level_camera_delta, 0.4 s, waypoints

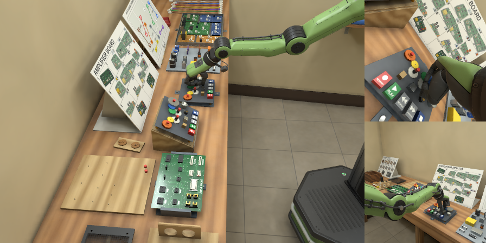R 36 867 1282, -2 97 26, -99 0 -10, 0, tips 18 35 107, 19 56 108, 6 45 65, -10 42 58. Base. Camera 894, -1 64 77, 100 2 0

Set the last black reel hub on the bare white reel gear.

R500501500500500500506t500495500i500505500m500500500r500500500
